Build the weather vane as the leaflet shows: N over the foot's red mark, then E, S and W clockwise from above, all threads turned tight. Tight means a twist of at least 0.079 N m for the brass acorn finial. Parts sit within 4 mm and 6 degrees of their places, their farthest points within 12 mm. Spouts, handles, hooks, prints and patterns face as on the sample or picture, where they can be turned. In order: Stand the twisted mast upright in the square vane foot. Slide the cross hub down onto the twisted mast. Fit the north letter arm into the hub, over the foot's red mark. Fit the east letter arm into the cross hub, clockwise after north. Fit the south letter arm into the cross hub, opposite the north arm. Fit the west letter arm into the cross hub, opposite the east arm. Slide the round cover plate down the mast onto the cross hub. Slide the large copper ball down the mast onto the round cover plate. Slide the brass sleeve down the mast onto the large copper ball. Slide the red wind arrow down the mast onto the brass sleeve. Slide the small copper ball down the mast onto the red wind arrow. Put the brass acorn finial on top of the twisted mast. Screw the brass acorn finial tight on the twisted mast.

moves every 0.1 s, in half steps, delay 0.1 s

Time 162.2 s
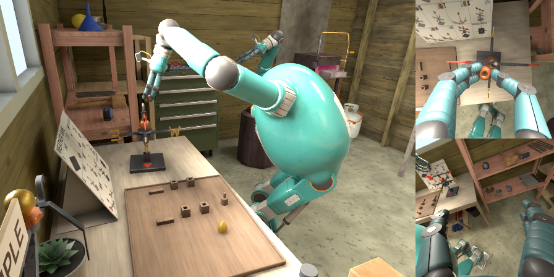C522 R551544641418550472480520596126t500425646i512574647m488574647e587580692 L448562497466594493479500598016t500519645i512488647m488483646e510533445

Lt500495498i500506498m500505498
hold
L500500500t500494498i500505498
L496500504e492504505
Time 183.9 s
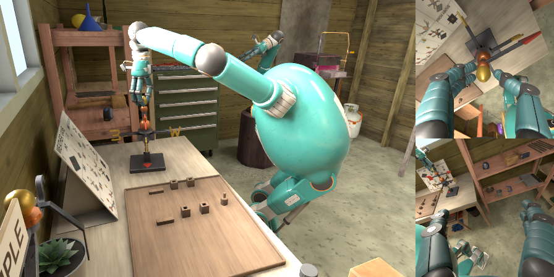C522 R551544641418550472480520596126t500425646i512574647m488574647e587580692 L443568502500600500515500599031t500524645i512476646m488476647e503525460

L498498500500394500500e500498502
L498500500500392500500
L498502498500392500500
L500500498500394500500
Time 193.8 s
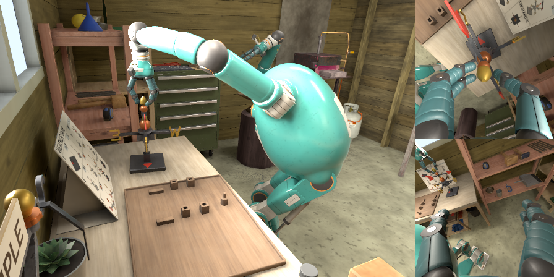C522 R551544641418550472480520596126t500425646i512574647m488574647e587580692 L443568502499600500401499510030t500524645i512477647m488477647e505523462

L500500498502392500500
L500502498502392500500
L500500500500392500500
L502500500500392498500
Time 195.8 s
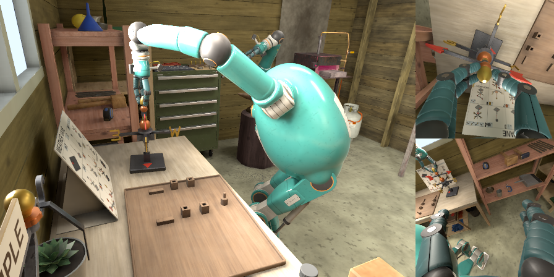C522 R551544641418550472480520596126t500425646i512574647m488574647e587580692 L443568502500600500551500414019t500521646i512485647m488484647e506519463

Lt500481493i500511495m500510496
Lt500477489i500516492m500515493
Lt500479490i500516493
Lt500479490i500516493m500516493
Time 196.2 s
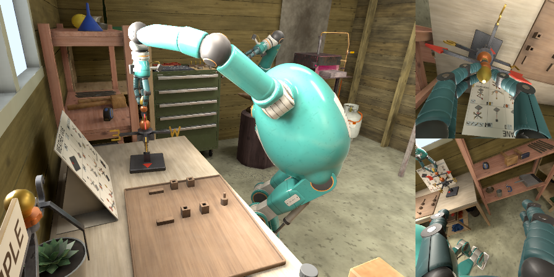C522 R551544641418550472480520596126t500425646i512574647m488574647e587580692 L443569502500600500551500414014t500517645i512486646m488485646e506519463

Lt500479491m500515494
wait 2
L500498500500546500500
L500498500500592500500
L500498500500608500500
L500498500500610500500e493510495
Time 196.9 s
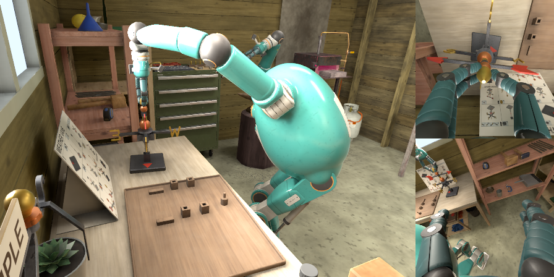C522 R551544641418550472480520596126t500425646i512574647m488574647e587580692 L443569502500600500509500400014t500517645i512486646m488485646e506520463

L500498500500612500500
L500498500500610500500
L500498500498610500500
L500498500500612500500e496512496
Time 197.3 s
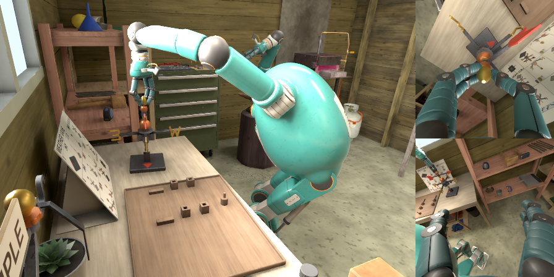C522 R551544641418550472480520596126t500425646i512574647m488574647e587580692 L443569502500600500433500426014t500517645i512486646m488485646e505521462

L500498500500612500500
L500498500500610502500
L500500502500610502500
L500500502500610500500e496510496
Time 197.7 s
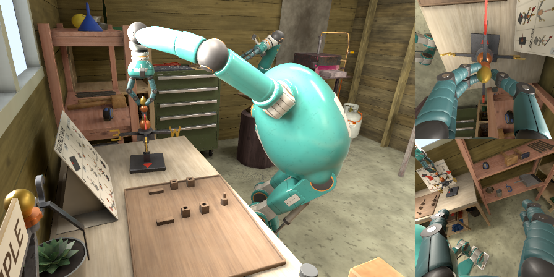C522 R551544641418550472480520596126t500425646i512574647m488574647e587580692 L443569502500600500400500500014t500517645i512486646m488485646e504523461

L500498502500610500500
L500498500500610500500
L500500500500612500500
L502500500500612500500
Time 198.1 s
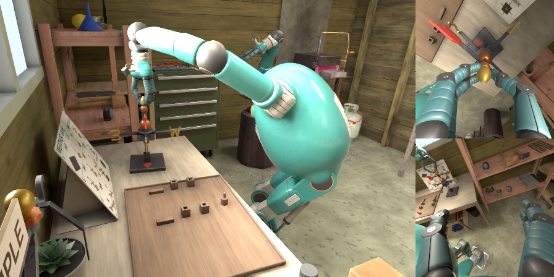C522 R551544641418550472480520596126t500425646i512574647m488574647e587580692 L443569502500600500433500574014t500517645i512486646m488485646e504524461

L502500500500610500500e496510496
L502500500500610500500
L502500500500610500500
L502500500500610500500
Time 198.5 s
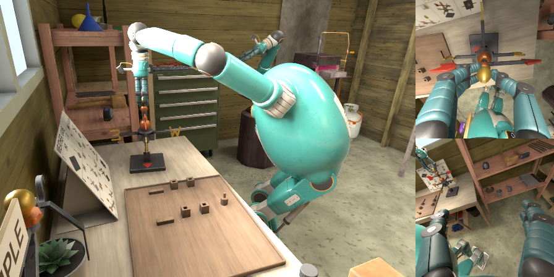C522 R551544641418550472480520596126t500425646i512574647m488574647e587580692 L443569502500600500510500600014t500517645i512486646m488485646e503526461

L502500500502610500500e497510494
L502500500502610500500
L502500500500612500500
L502500500500612500500
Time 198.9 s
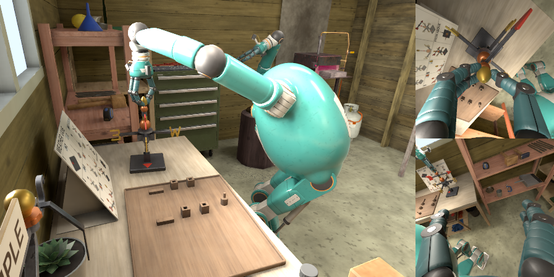C522 R551544641418550472480520596126t500425646i512574647m488574647e587580692 L443569502500600500580500560014t500517645i512486646m488485646e503527460

L502500500500610500500e496508498
L502500500500610500500
L502500500500612500500
L502500500500604498500
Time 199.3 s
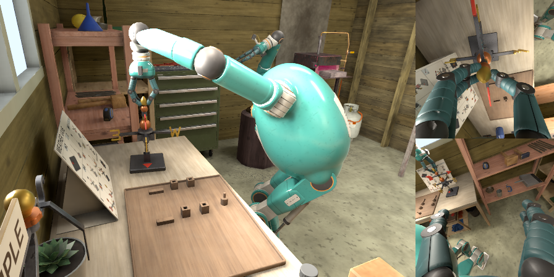C522 R551544641418550472480520596126t500425646i512574647m488574647e587580692 L443569502500600500598500481014t500517645i512486646m488485646e503528459

L500500500500564498500
hold
hold
L500500500500500500500
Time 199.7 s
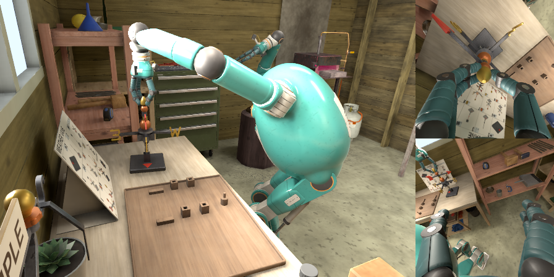C522 R551544641418550472480520596126t500425646i512574647m488574647e587580692 L444569502500600500583500445014t500517645i512486646m488485646e502528459

Lt500484494i500512496m500512496
Lt500495498i500504499m500504499
Lt500501500i500499500m500499500
Lt500502500i500498500m500498500
Lt500503500i500497500m500497500
Lt500504500i500496500m500496500
L500500500t500506500i500492500m500493500
Lt500504500i500492500m500493500
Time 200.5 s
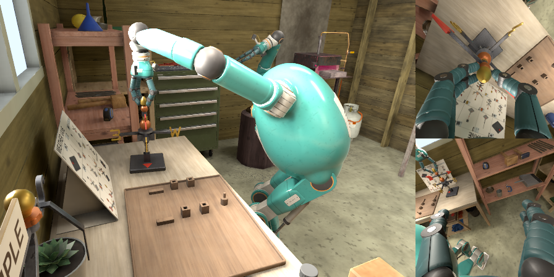C522 R551544641418550472480520596126t500425646i512574647m488574647e587580692 L444569502500600500583500445025t500523646i512481647m488480646e502528459

Lt500502500i500495500m500496500
Lm500499500
L500500500500498500500
L500500500500484500500i500501500
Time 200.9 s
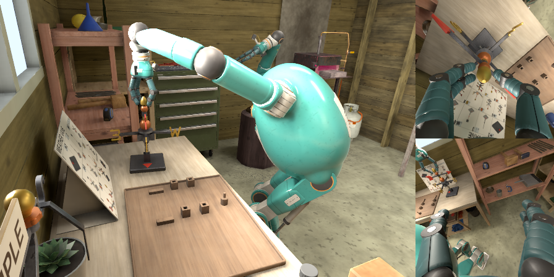C522 R551544641418550472480520596126t500425646i512574647m488574647e587580692 L444569502500600500584500445031t500525646i512476647m488476646e502528459

L500500500500464500500e498504498
L500500500500434500500
L500500500500406500500
L500500502500394500500
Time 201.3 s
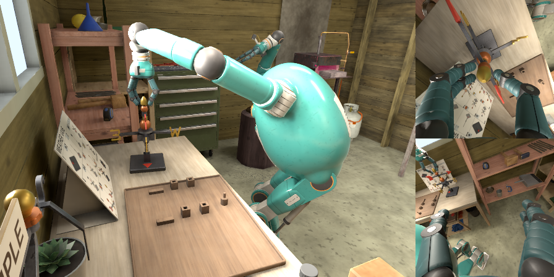C522 R551544641418550472480520596126t500425646i512574647m488574647e587580692 L444569502500600500599500489031t500525646i512477647m488476646e502528459

L500500502500392500500e500498502
L500500500498394500500
L500500500498392500500
L498498502500392500500
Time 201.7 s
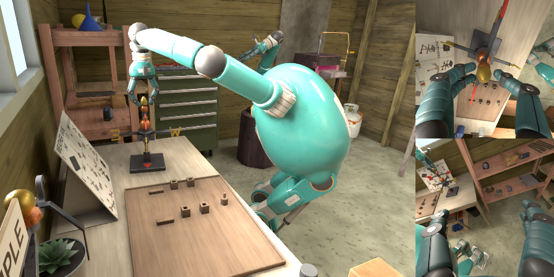C522 R551544641418550472480520596126t500425646i512574647m488574647e587580692 L443569502500600499576500565031t500525646i512477647m488476646e503527460

L498500502500394500500e500498502
L498500500500392500500
L500502498500392500500
L500498500500392500500
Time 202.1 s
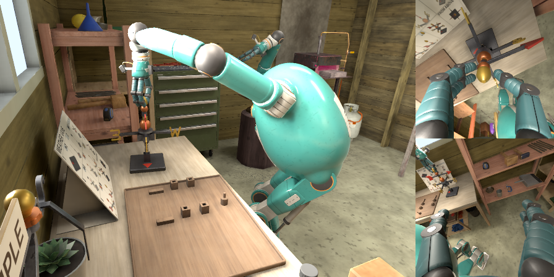C522 R551544641418550472480520596126t500425646i512574647m488574647e587580692 L443569502501600500506500600031t500525646i512477647m488476646e503526460

L498498500500392500500e500498502
L498500500500392500500
L498502498500392500500
L500500498498394500500
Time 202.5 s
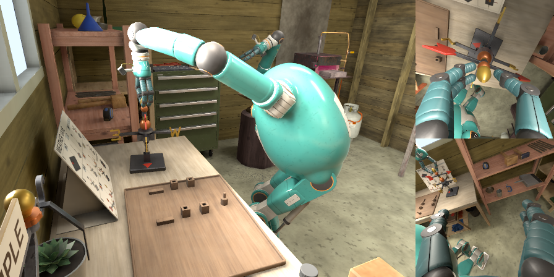C522 R551544641418550472480520596126t500425646i512574647m488574647e587580692 L443569502500600500431500573031t500525646i512477647m488476646e504524461

L500500500500392500500e502494502
L500500500500392500500
L500500498500392500500
L500498500500392500500e502498500
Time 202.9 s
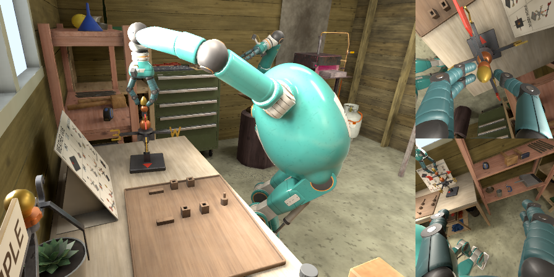C522 R551544641418550472480520596126t500425646i512574647m488574647e587580692 L443569502500600500400500500031t500525646i512477647m488476646e505523461

L500498500500394500500
L500502498500392498500
L502500500500392500500
L502500500500392500500
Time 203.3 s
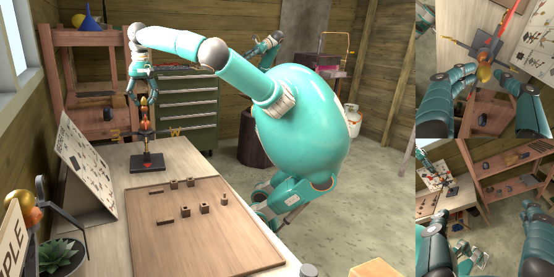C522 R551544641418550472480520596126t500425646i512574647m488574647e587580692 L443569502500600500431500428031t500525646i512477647m488476646e505521462

L502500500500392500500e502494502
L500500498500392500500
L500500498500392500500
L502500500500394500500e502494504
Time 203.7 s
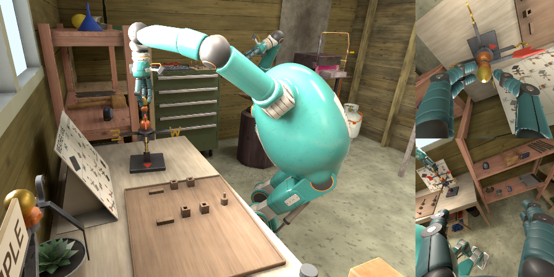C522 R551544641418550472480520596126t500425646i512574647m488574647e587580692 L443569501500600500505500400031t500525646i512477647m488476646e506519462

L502500502500400500500
L500500500500436500500
hold
L500500500
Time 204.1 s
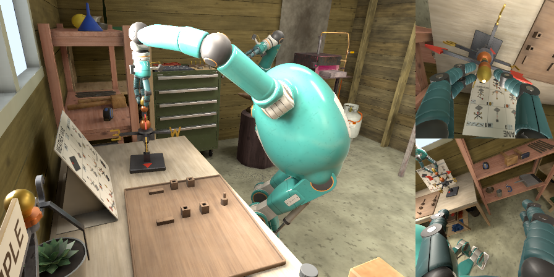C522 R551544641418550472480520596126t500425646i512574647m488574647e587580692 L443569502500600500551500414031t500525646i512477647m488476646e507519463

Lt500495500i500504500m500504500
Li500505500
Lt500495500i500505500m500504500
Lt500495500i500505500m500504500
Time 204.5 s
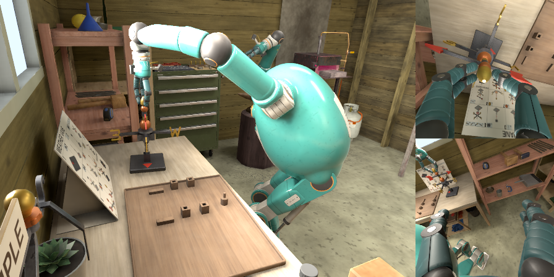C522 R551544641418550472480520596126t500425646i512574647m488574647e587580692 L443569502500600500551500414023t500520646i512481647m488480646e507519463

Lt500499500i500505500m500504500
Li500505500m500504500
Li500500499m500504500
Li500500499m500505500
Lt500495498i500504498m500502499
Lt500487495i500511497m500507497
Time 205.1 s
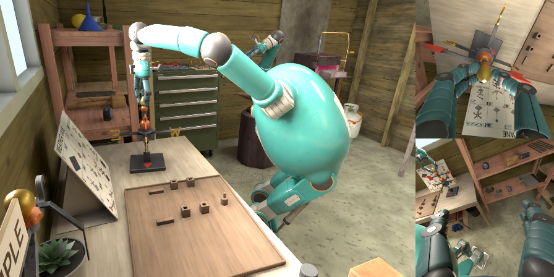C522 R551544641418550472480520596126t500425646i512574647m488574647e587580692 L443569502500600500550500414019t500520646i512483646m488484647e507519463

Lt500486495i500512497m500508497
Lt500485494i500512496m500510496
Lt500485494i500513496m500510496
hold
hold
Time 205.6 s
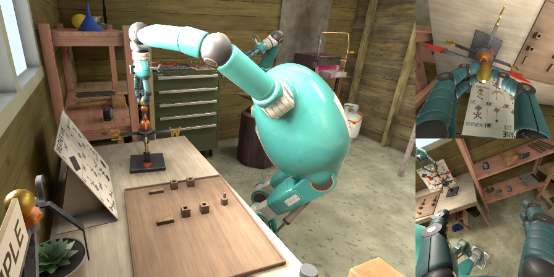C522 R551544641418550472480520596126t500425646i512574647m488574647e587580692 L443569502500600500550500414017t500518645i512485647m488485646e507519463

L500500500500540500500
L500500500500580500500
L500500500500594500500e493510495
L500500500500596500500t500483493i500514495m500511496
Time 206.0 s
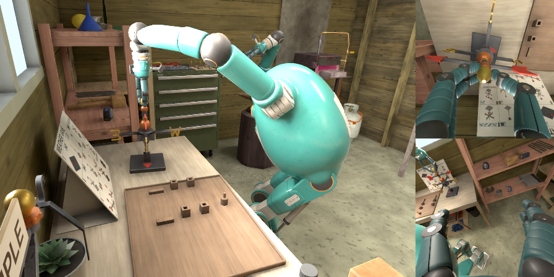C522 R551544641418550472480520596126t500425646i512574647m488574647e587580692 L443569502500600500515500401016t500518645i512485647m488485646e506520462

L498500500498598500500t500481492i500516494m500513495
L500500502498598500500t500479491i500517493m500514494
L500500502500596500500e494510497
L500498500500596500500
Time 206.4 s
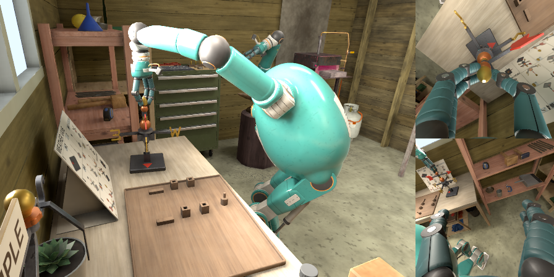C522 R551544641418550472480520596126t500425646i512574647m488574647e587580692 L443569502500600500445500417016t500518645i512485647m488485646e505521462

L500498500500598500500
L500498502500598500500
L500498502500596500500e496510496
L500498502500596500500
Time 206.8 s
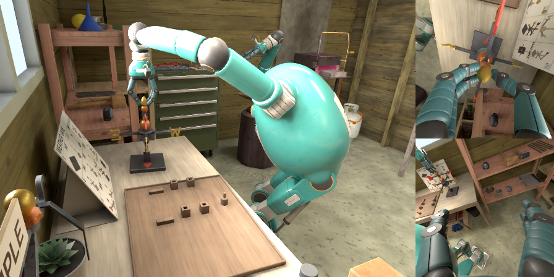C522 R551544641418550472480520596126t500425646i512574647m488574647e587580692 L443569502500600500403500475015t500518645i512485647m488485646e504523461

L500498502500596500500
L500498502500594500500
L502498500500582500500
L502498500500570500500
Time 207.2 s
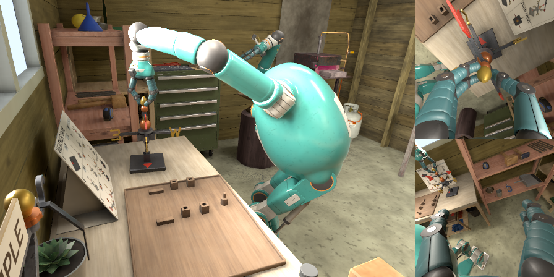C522 R551544641418550472480520596126t500425646i512574647m488574647e587580692 L443569502500600499410500543015t500517645i512485647m488485646e504524461

L502498500500564500500t500482493i500516494m500512496e498508496
L500498502502562500500t500486494i500513495m500509496
L500498500502562500500
L500498500500562500500
